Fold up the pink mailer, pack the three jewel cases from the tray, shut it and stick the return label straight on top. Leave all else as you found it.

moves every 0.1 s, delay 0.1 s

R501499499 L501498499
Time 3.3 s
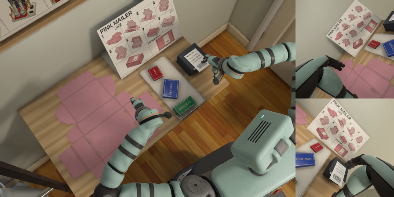C569 R566783394500600500452500588080t513490603i518589604m503590605e651741390 L491780344500600500548500412080t513510603i518411604m503410605e465756262

hold
R500500497498500501500
R497503492494499503500e500503501
R495506488491498504500e500503501
R493507483487498506500e501506502
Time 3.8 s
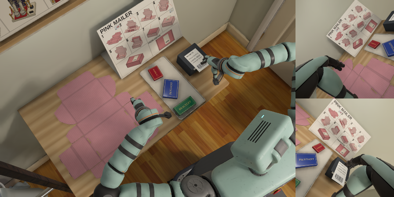C569 R565784392498600496452503588080t513490603i518589604m503590605e651742390 L491780344500600500548500412080t513510603i518411604m503410605e465756262

R490508477483498508500e500509503
R488508472478499509500e501509503
R486505467474500511500e502510503
R483501463469501514500e502513505
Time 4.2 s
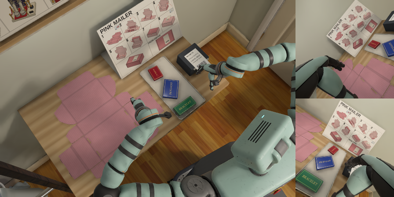C569 R560788382488595471449520583080t513490603i518589604m503590605e651744391 L491780344500600500548500412080t513510603i518411604m503410605e465756262

R482494461464504515500e501515504
R481485462459507516500e502517504
R480475465454511516500e503518504
R479466473450514516500e504519504
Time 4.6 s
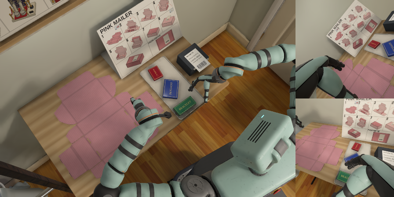C569 R551785364467562429446549568080t513490603i518589604m503590605e652750392 L491780344500600500548500412080t513510603i518411604m503410605e465756262

R479460486447518516500e504519503
R480455503443522514500e505521503
R483455521439525512500e507523503
R487459536433528508500e506521502
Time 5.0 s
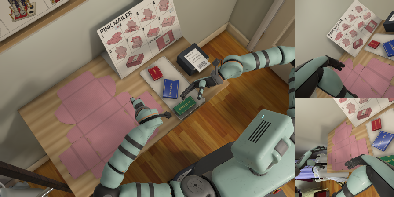C569 R540766357439488422445578531080t513490603i518589604m503590605e653757394 L491780344500600500548500412080t513510603i518411604m503410605e465756262

R493463542426527503500
R500473542421523500500
R505487541418520498500
R508502539418519498500
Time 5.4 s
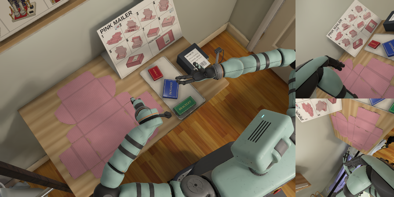C569 R536749377423437501441572464080t513490603i518589604m503590605e656762394 L491780344500600500548500412080t513510603i518411604m503410605e465756262

R512517535420520498500e503506500
R516528528424520498500e505504500 L501499500
R520535519428521499500e503504499
R523540509433523498500e504505500
